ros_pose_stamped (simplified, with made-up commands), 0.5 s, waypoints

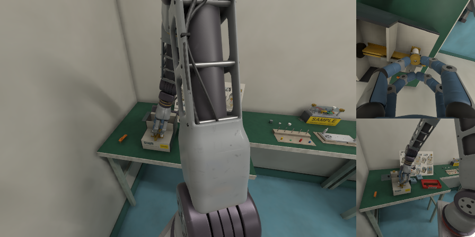R 684 -217 927, 20 21 -96, -73 68 0, 18, tips 18 -17 146, 18 17 146, -18 6 143, -18 -7 143. Base. Head -50 37. Camera 270 123 1388, 51 -62 -60, -77 -64 0
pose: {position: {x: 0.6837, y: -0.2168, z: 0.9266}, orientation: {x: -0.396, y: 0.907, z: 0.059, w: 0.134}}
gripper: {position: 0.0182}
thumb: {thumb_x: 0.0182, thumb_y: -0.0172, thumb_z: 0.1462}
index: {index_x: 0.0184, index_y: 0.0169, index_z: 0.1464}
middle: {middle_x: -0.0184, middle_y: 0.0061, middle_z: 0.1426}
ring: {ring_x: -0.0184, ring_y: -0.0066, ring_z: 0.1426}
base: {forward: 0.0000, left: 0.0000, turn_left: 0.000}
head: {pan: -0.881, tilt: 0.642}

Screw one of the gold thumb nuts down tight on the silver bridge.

pose: {position: {x: 0.6853, y: -0.2171, z: 0.9266}, orientation: {x: -0.364, y: 0.920, z: 0.054, w: 0.136}}
gripper: {position: 0.0036}
thumb: {thumb_x: 0.0183, thumb_y: -0.0131, thumb_z: 0.1451}
index: {index_x: 0.0184, index_y: 0.0114, index_z: 0.1450}
middle: {middle_x: -0.0184, middle_y: 0.0039, middle_z: 0.1421}
ring: {ring_x: -0.0184, ring_y: -0.0046, ring_z: 0.1421}
base: {forward: 0.0000, left: 0.0002, turn_left: 0.000}
